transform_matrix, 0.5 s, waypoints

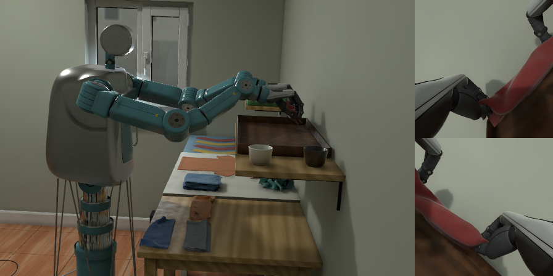R 776 -126 425, 61 3 -79, 79 4 61, 0, tips 15 37 125, 21 49 125, 7 48 126. L 780 80 426, 61 -5 -79, -79 7 -61, 0, tips 15 -38 125, 22 -50 126, 3 -48 124. Base. Camera 524 -1958 710, -4 98 -21, 100 5 4
right matrix: -0.055 0.789 0.612 0.776 0.998 0.042 0.035 -0.126 0.002 0.613 -0.790 0.425; gripper: 0.000; thumb: 0.015 0.037 0.125; index: 0.021 0.049 0.125; middle: 0.007 0.048 0.126
left matrix: -0.084 -0.787 0.611 0.780 -0.996 0.068 -0.049 0.080 -0.003 -0.613 -0.790 0.426; gripper: 0.000; thumb: 0.015 -0.038 0.125; index: 0.022 -0.050 0.126; middle: 0.003 -0.048 0.124
base: 0.000 0.000 0.000

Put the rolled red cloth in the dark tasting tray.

right matrix: -0.055 0.805 0.591 0.787 0.998 0.041 0.036 -0.126 0.005 0.592 -0.806 0.417; thumb: 0.018 0.066 0.113; index: 0.019 0.031 0.117; middle: 0.005 0.039 0.121
left matrix: -0.084 -0.805 0.587 0.790 -0.996 0.070 -0.047 0.080 -0.003 -0.589 -0.808 0.418; thumb: 0.018 -0.068 0.112; index: 0.019 -0.031 0.116; middle: 0.004 -0.042 0.121
